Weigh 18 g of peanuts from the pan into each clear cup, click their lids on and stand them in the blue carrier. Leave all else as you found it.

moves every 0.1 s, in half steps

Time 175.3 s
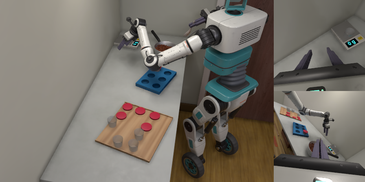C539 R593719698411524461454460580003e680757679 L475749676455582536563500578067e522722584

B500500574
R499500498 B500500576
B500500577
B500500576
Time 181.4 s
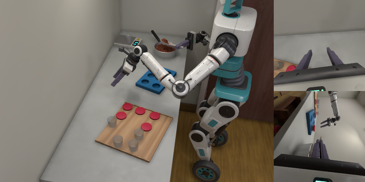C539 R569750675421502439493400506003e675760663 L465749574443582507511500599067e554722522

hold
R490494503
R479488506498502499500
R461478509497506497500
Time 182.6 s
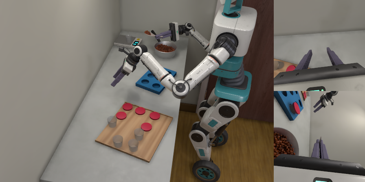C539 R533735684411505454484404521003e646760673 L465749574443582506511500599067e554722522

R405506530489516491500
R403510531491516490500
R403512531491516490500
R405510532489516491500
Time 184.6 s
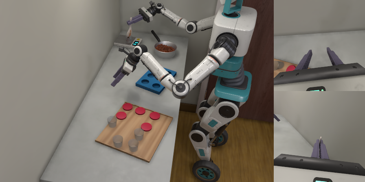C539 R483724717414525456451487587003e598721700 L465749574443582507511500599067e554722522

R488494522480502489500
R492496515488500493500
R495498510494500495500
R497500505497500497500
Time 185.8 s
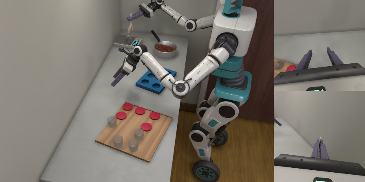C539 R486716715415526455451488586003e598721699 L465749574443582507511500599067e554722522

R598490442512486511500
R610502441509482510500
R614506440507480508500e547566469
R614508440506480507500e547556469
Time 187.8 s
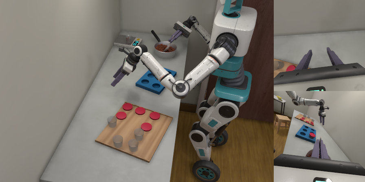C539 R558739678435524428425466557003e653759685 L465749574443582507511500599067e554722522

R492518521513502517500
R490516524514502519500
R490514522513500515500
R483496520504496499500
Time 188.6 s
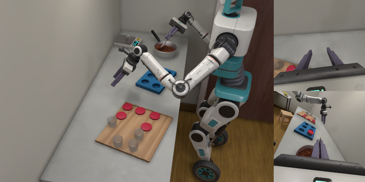C539 R552736685441530425420461546003e644754698 L465749574443582507511500599067e554722522

R523472485514490506500e510490528
R533492478518496526500
R538512474520502540500
R540524474523506550500
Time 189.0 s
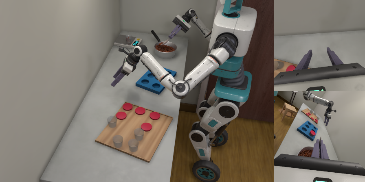C539 R559734681439531427427442537003e653756697 L465749574443582507511500599067e554722522

R538530474524506553500e583530401
R533534476524506553500e572518398
R525534480525506549500e560508405
R517530487520504540500
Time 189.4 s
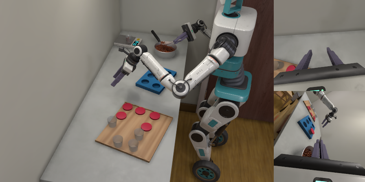C539 R566740676427518435454416528003e669760675 L465749574443582507511500599067e554722522

R509526489515502531500
R506518492510502520500
R503510497508502512500
R502504499
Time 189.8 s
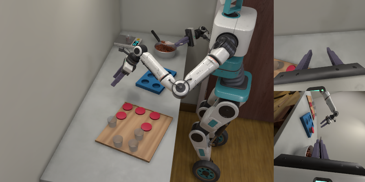C539 R568745674422509438474405519003e674760667 L465749574443582507511500599067e554722522

hold
hold
hold
hold
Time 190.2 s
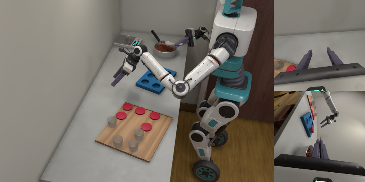C539 R568745674422509438475405519003e674760667 L465749574443582507511500599067e554722522

R490496503
R478492504498502501500
R461486509498506499500
R444480516498510499500
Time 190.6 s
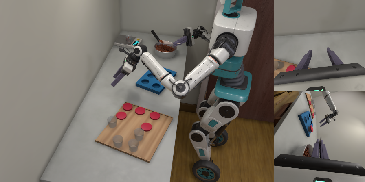C539 R563744675421508439475405521003e670761668 L465749574443582507511500599067e554722522

R425474522497514497500e441506511
R414470525497516497500e430504510
R409472524497516497500e427500513
R408476527497516497500e429496513
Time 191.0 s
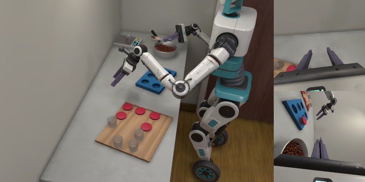C539 R545738680415509447475407525003e656761672 L465749574443582506511500599067e554722522

R405484530495516497500e429492508
R403492531495518497500e431488506
R405500530497518497500e438488508
R404506528497518497500e448486523
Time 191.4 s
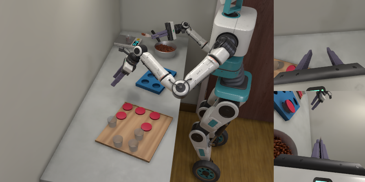C539 R526735686411509456476408531003e640759674 L465749574443582506511500599067e554722522

R405508530497516497500e449482525
R406508534496516495500
R408506533494518495500
R413504532491516492500
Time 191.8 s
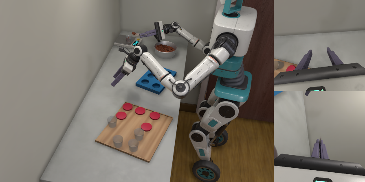C539 R503736693406510468478410537003e627754678 L465749574443582506511500599067e554722522

R436498529482512487500
R460490528470506482500
R475486528463504480500
R481484528460502478500
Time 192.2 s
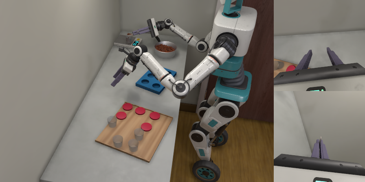C539 R493735698406515470471420553003e616748682 L465749574443582507511500599067e554722522

R486480529462500478500
R486476529465500479500
R486476529467500480500
R486478529470500484500
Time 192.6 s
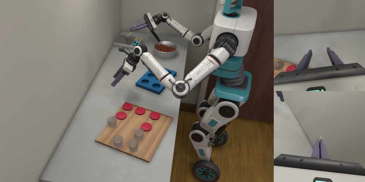C539 R489730705409522465459447574003e609740688 L465749574443582507511500599067e554722522

R485478527473500485500
R485480527472502483500
R484482530472502483500
R482482532473500485500
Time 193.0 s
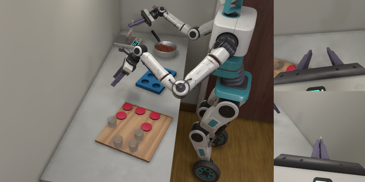C539 R485725711412524460454470584003e602731695 L465749574443582507511500599067e554722522

R484484532473500485500
R484488530473500485500
R485492527475500486500
R488494522482502489500
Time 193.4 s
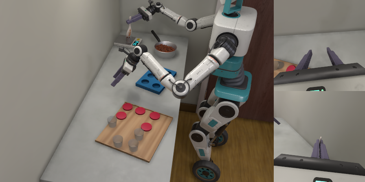C539 R482723717414525455451491587003e598718703 L465749574443582507511500599067e554722522

R492496515490502493500
R496498507493500496500
R497500505
hold
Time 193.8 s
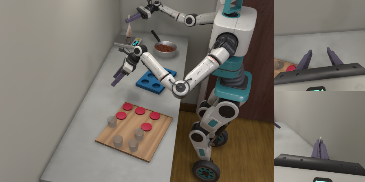C539 R481722720415525453451500587003e597712706 L465749574443582507511500599067e554722522

hold
hold
R505492494504500501500
R509480487507500504500
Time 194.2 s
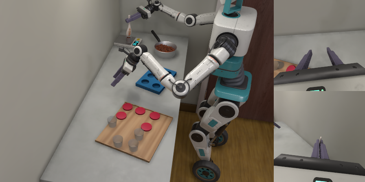C539 R481721720415526453452499588003e597713705 L465749574443582507511500599067e554722522

R522466475515498508500e506544469
R539462464520496511500e512558463
R569476453515490510500e529572462
R598492442511484509500
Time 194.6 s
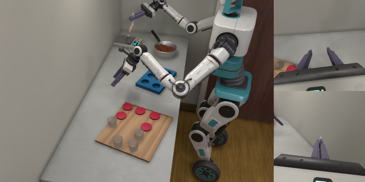C539 R490715713415526454450485585003e600726698 L465749574443582507511500599067e554722522

R610502441509482508500
R611506438509482508500
R612508440507480508500e550558471
R612508442506480507500e548550471
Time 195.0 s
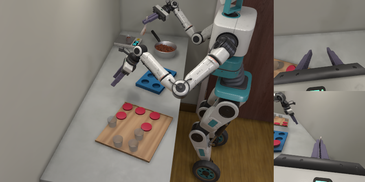C539 R514715700419524447442476578003e612742691 L465749574443582507511500599067e554722522

R611508445508482506500
R613508444508482506500e572546496
R613508446509480508500e592542517
R613508446509480508500e606536527
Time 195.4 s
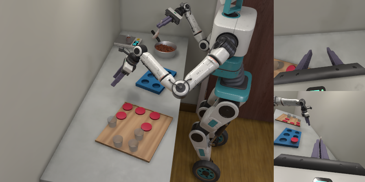C539 R536717690424524440435470570003e628752689 L465749574443582507511500599067e554722522

R613508444506480507500e601530518
R608512450506480505500e596522509
R586524475501484502500e585510513
R559538502496488495500e564504513
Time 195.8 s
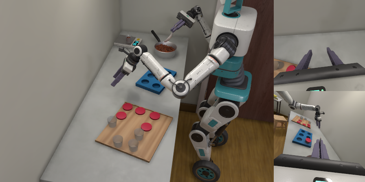C539 R561720679431524431428463559003e649757692 L465749574443582507511500599067e554722522

R523552522493492492500
R498562530493496492500
R494566521
R496562509
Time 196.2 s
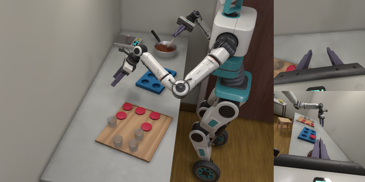C539 R564733684436524427424470557003e655758692 L465749574443582507511500599067e554722522

R497552503
R495540504503502503500e507506481
R493530506510500512500e503506480
R493522506516500518500
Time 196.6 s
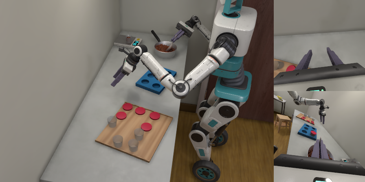C539 R563742684434524428426464556003e658759688 L465749574443582507511500599067e554722522

R499516502519500522500
R505508496519502522500
R508486493513502517500
R510464491508500512500
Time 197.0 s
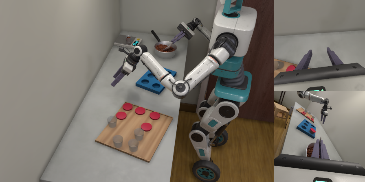C539 R563743684430522432433446551003e661760684 L465749574443582507511500599067e554722522

R508452491504498507500
R508452491507498508500
R511474486514500519500e505504482
R513502482521500529500e521508452
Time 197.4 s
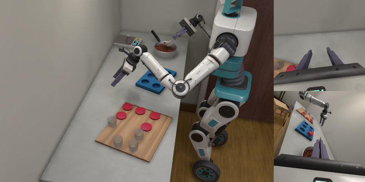C539 R565735682429521433438437547003e661760684 L465749574443582507511500599067e554722522

R514522477525500536500e532506439
R512530478528500538500e534504438
R508528483524500533500e527502448
R505524488522500525500e518498461
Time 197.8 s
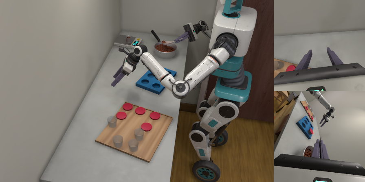C539 R568740677424513437458415533003e668761671 L465749574443582507511500599067e554722522

R502518493516500518500
R501512496510500512500
hold
hold
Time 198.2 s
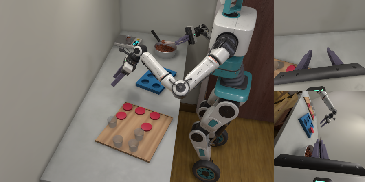C539 R568743676422511438467409525003e670760667 L465749574443582507511500599067e554722522

hold
hold
R500498500499498496500
R500494500498496492500
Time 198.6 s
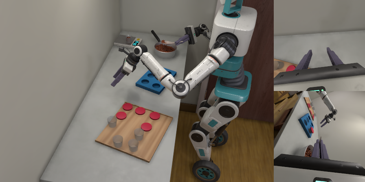C539 R568743676423512437465410526003e670761668 L465749574443582507511500599067e554722522

R500490500497496484500
R500486500497494476500
R499480502495490468500
R495476504493488460500
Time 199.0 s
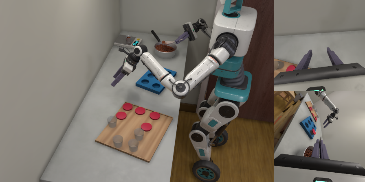C539 R568739676429523433449418526003e666760679 L465749574443582507511500599067e554722522

R490476503491486455500
R488476501490486453500e450466615
R484478503491488455500e461452622
R483482505492490459500e456448600
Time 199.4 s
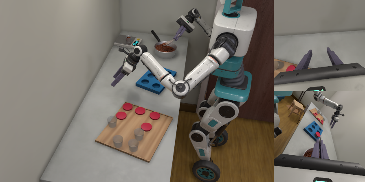C539 R565734677448540425421443523003e655753704 L465749574443582506511500599067e554722522

R484486503492492465500e458454571
R485490500494494473500e468458553
R490494501497496482500e477472534
R494496502497498490500
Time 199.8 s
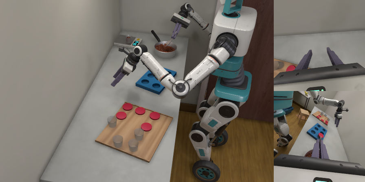C539 R562732677461547421410461521003e647744716 L465749574443582506511500599067e554722522

R500500500499500498500
R502502499500502506500
R506504498503504516500
R510506497505506524500
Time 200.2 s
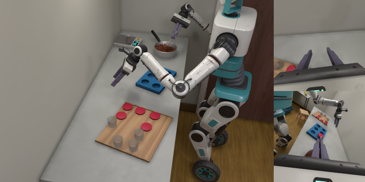C539 R562732677460546420411461522003e649746715 L465749574443582507511500599067e554722522

R512510497505510530500
R513514496504512536500
R513516494507512544500
R510520493507512546500e570538411
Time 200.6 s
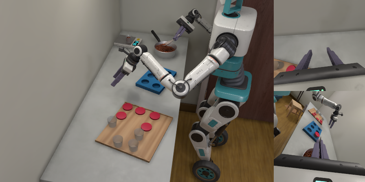C539 R566735676441535427428435526003e664753704 L465749574443582507511500599067e554722522

R507522496507514544500e561530403
R505520496507512540500e550520408
R501518498505510532500e534512425
R499516496505508526500e523508443
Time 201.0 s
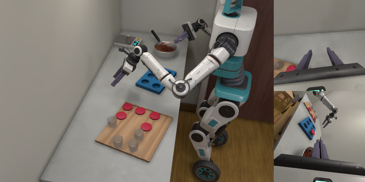C539 R567740675427518434454416529003e675758685 L465749574443582507511500599067e554722522

R499512496503504518500
R499506498501502510500
R498502501501502504500
hold
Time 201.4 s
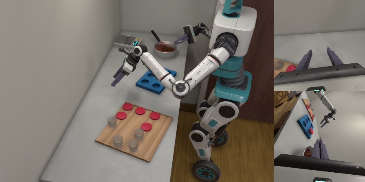C539 R566741675424512437462412528003e677758679 L465749574443582507511500599067e554722522

hold
hold
hold
hold
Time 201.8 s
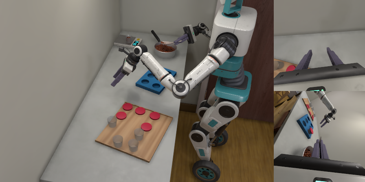C539 R566741675423512437462412528003e677758679 L465749574443582507511500599067e554722522

R500496500498500499500
R500492500494500495500
R497486503490500488500
R495480504486500481500
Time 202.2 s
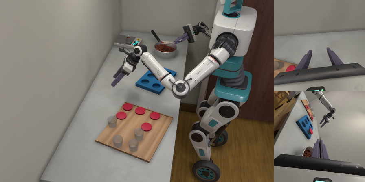C539 R566740675424513436458415532003e676758681 L465749574443582507511500599067e554722522

R492472507480500473500
R488468510476500467500
R481466514470500463500
R474466518467500460500e445488562
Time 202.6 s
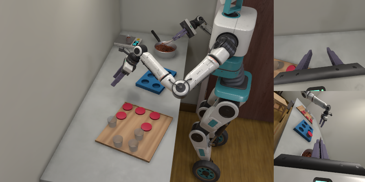C539 R563733677428519433440434546003e670757692 L465749574443582507511500599067e554722522

R471468521467500458500e439484562
R469474524467500458500e440478559
R468482526469502459500e446476549
R471486523473502464500
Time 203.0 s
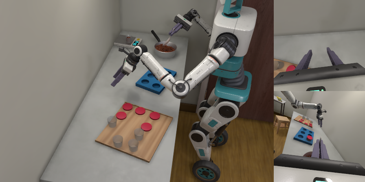C539 R556727683435525428424470558003e657752705 L465749574443582506511500599067e554722522

R475492520477502471500
R480496516483500478500
R486498510490500486500
R493500506494502493500
